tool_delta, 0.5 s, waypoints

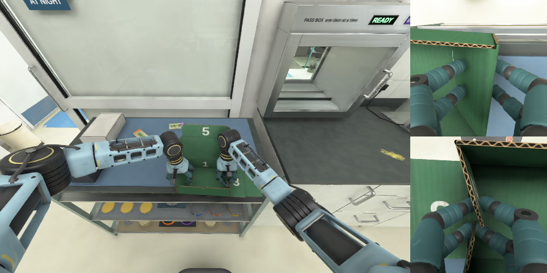R 92 624 345, 1 97 -25, -100 1 1, 0, tips 18 -6 129, 19 7 130, -19 -1 126, -19 -13 126. L -102 594 341, 6 100 0, -100 6 2, 30, tips 19 24 130, 19 -23 130, -19 -24 130, -19 22 130. Base. Head 0 45. Camera 1528, 0 70 71, 100 0 0

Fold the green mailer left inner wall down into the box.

R498498513499503499501t501521487i500469478m500476482r500528486 L498510519493500500476t500491499i500511498m500511498r500487497 E500500
